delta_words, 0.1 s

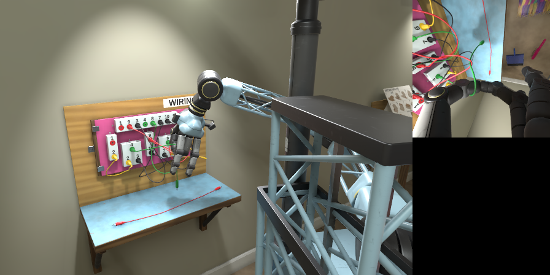R -119 338 942, -47 87 17, 35 36 -87, 0, tips 0 -11 157, 30 95 176, 0 5 159, -30 96 176. Base. Camera 1342, 0 29 96, 100 1 0

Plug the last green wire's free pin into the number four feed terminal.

R right 11 up 16 near 4 cw 3 tipright 1t500514492i500501500m500478484r500499501 B500500500
